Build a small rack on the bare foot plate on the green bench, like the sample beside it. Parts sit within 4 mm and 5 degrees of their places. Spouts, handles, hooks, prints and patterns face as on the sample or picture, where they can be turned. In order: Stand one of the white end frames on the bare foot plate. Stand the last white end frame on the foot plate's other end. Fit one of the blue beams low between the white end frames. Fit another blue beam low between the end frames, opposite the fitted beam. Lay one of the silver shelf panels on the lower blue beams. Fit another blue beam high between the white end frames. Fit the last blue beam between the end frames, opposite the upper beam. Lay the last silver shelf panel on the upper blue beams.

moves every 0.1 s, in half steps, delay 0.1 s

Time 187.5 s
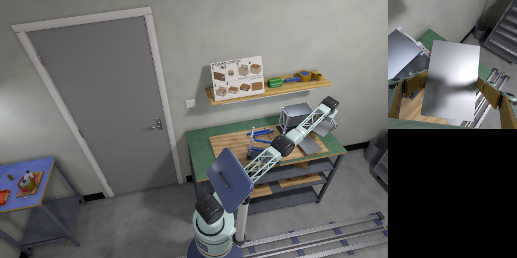C543 R739857623524591535566511426149e624815532

R500468500e501470498
R499452497e499450497
R500446500e497438497
R500442500e495434496
R500442500e497444497
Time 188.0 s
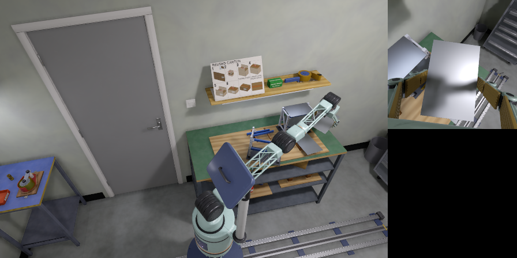C543 R739846623524591535566512426149e624806532

R500450500e500452500
R502460501e502460501
R502468501e506476502
R502482501e504494500
Re500500500
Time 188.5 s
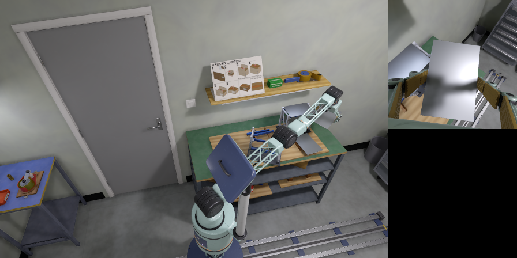C543 R739834623524591535566511426149e624793532

hold
R500496500
hold
hold
B503498500
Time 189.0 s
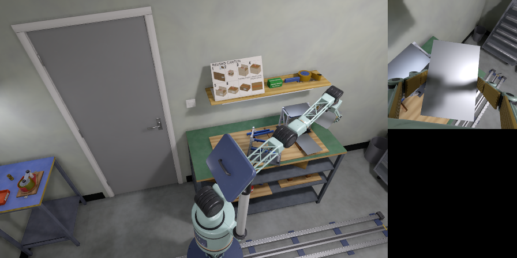C543 R739835623524591535566511426149e624792532

B509494500
B516489500
B524484500
B531480500
B537475500
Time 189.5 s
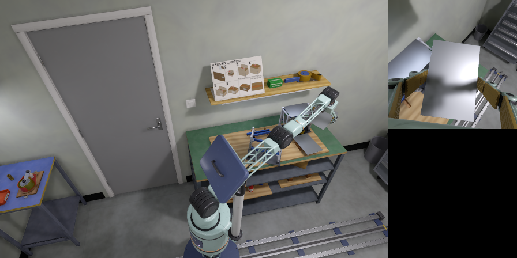C543 R729835621523591535566512426149e616792531

B542471500
B547468500
B551466500
B554464500
B556462500
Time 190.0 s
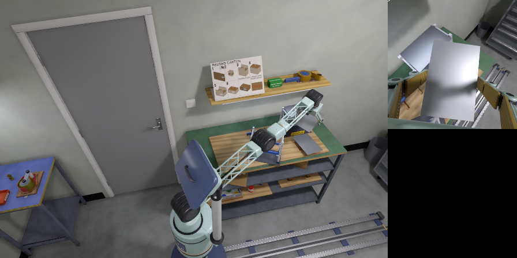C543 R699835617524591535566511426149e588792526

B557461500
B557462500
B556463500
B553464500
B550466500
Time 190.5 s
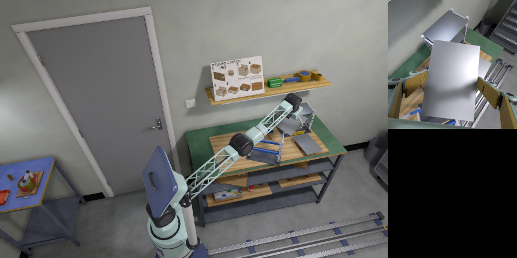C543 R662835611524591535566511426149e551792521

B546469500
B541472500
B536476500
B530480500
B522484500
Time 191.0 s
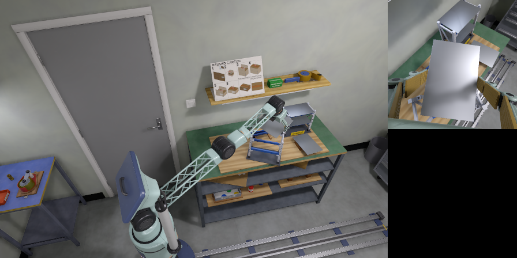C543 R633834606524590535566511426149e518793516

B515490500
B508496500
hold
hold
hold
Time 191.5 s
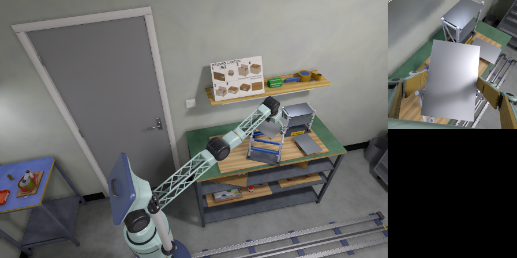C543 R628835606524591535566511426149e513792515

hold
hold
hold
R504502508502506501500e501516503
R507506515504512500500e502532511
R510512525506518500500e496534516
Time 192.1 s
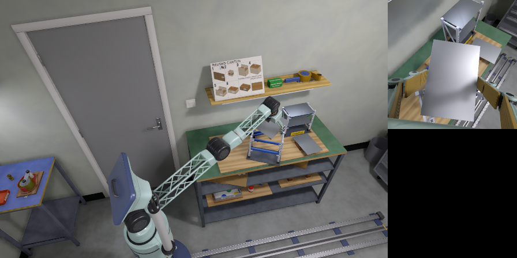C543 R628835606524590535564512425149e513793515

R512514530507522498500
R513512535509524499500
R511514534509528499500
R511518532508528501500
R508522529506528500500
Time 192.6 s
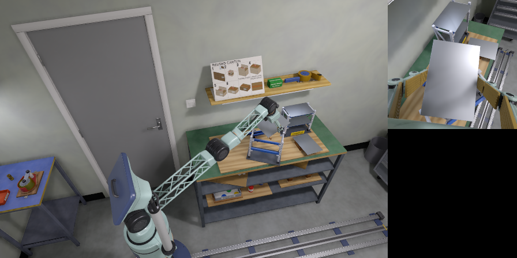C543 R631839614531588535546518413149e512800520

R505514526506528500500
R508526529506528500500e492540522
R506524524507528498500e494548528
R512526526507528498500e490536520
R508532524507528498500e488514521
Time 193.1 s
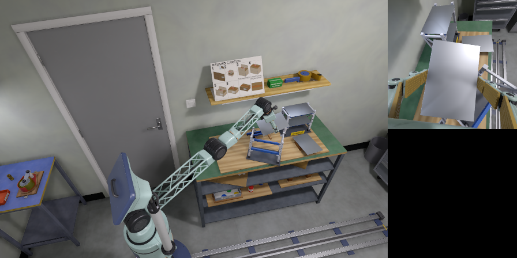C543 R633845621539586531521525405149e509805526

R508526524509528499500e485508518
R506530524507528498500e483510517
R504528523507526498500e480498520
R494524521507526498500e476464519
R489524517506528500500
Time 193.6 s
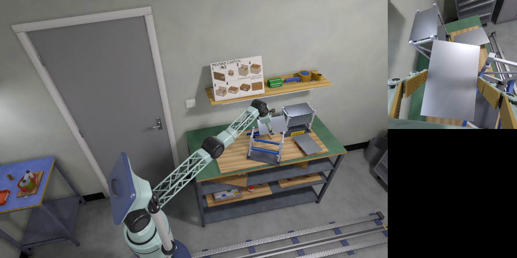C543 R634855627548584525493532406149e504803532

R486518514504524500500
R488518510503520499500
R487510506502514501500
R490502503502510501500
hold
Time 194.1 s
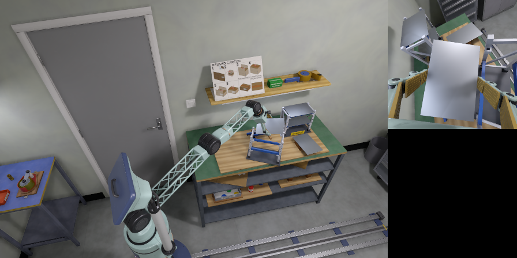C543 R631860630552583519475536410149e500802536

hold
R498498499
hold
hold
hold
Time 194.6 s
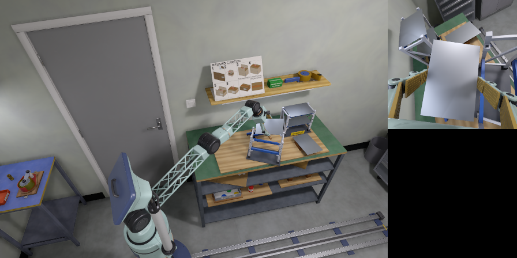C543 R631860630552583518473536411149e499801536

hold
R501498498
R499498497
hold
hold
hold
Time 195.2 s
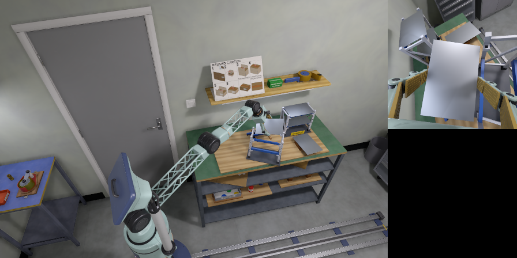C543 R631860630552583518473536411149e499799536

R500502500500504500500
R499502502502506501500
R499506502502506501500
R496502499501506498500
R495506496498504499500
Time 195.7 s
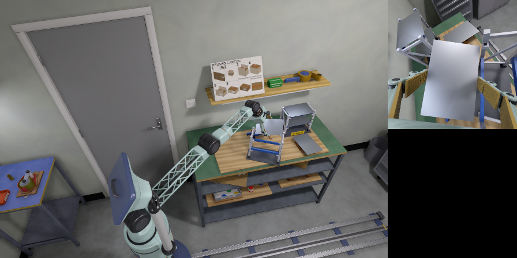C543 R631861630552583517470537412149e499803537

R492508488495502502500
R492514482492502504500
R491512478490500503500
R489514472488500504500
R487518467487500506500
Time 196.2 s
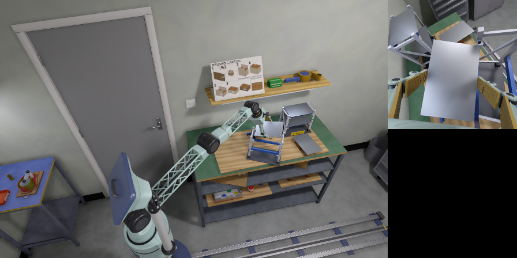C543 R628865625551585510468530410149e499801537

R484522462485502507500
R482514457483502506500
R483516455481500506500
R480512452480500507500
R480506452482502508500
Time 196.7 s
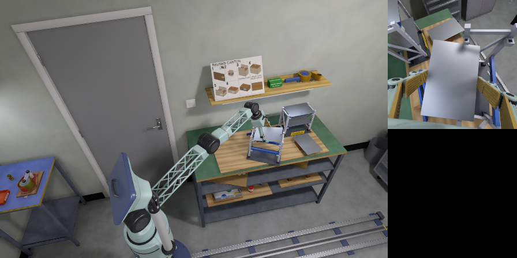C543 R625869615547588498467516407149e499801537

R480510452482502508500
R478500451481500506500
R479498454481500506500
R471512446479502511500
R482508452482502508500
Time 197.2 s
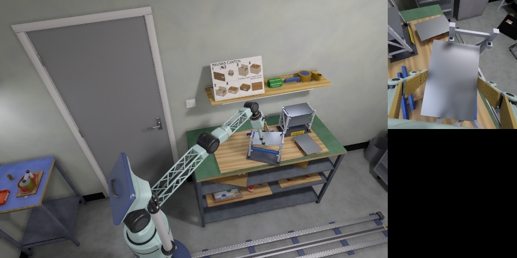C543 R622868604543589485466500406150e498800537

R488508463485502505500
R479498471489502507500
R495502485493502502500
hold
hold
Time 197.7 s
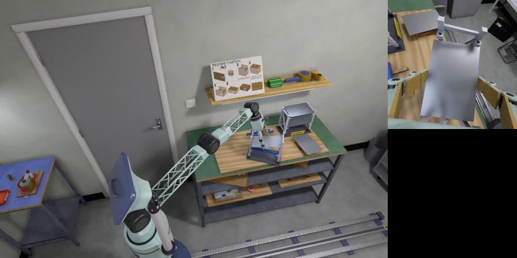C543 R618870596538589476466489407149e499802537

hold
hold
R500504500503500503500
R502510501508500507500
R503516499512502509500
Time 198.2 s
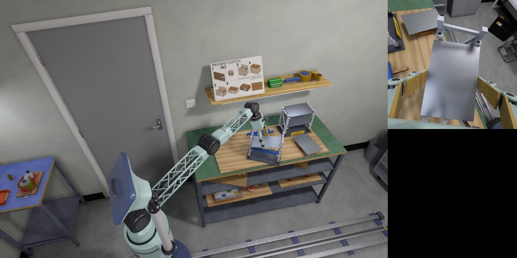C543 R618871597537590477466490407149e499804537

R501516498514502509500
R500512500513500511500
R502514501513500511500
R501516498511500511500
R499510497512500509500
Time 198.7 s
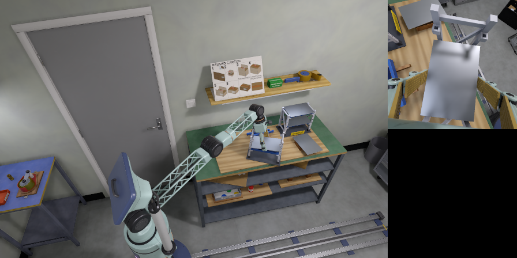C543 R618876596527595487465497406149e504806532

R500508500510500508500
R499506502507500505500
R499504502503500503500
R498496499
hold
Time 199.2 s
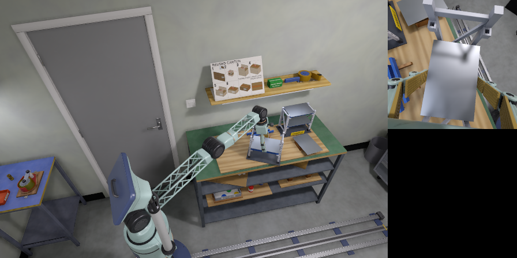C543 R618878597523597493465501406149e506805529

hold
hold
R500498500
R500502500
R500504500e499488497
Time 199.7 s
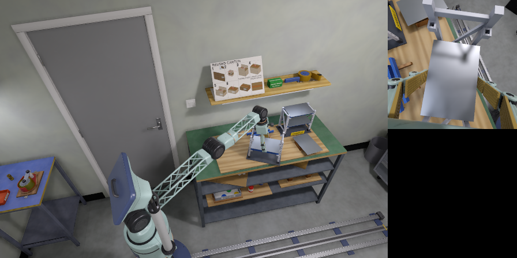C543 R618878596523597493465501406149e506806529

R500504500e497492497
R500504500e497502497
R500510500e497508497
R500506500e498510499
R500504500e499506497
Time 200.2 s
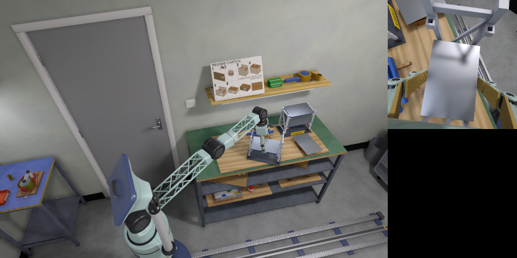C543 R618880596523597493465501406149e506806529

R500506500e499506497
R500508500e499508497
R500504500e499506497
R500502500e496504499
Re499502497
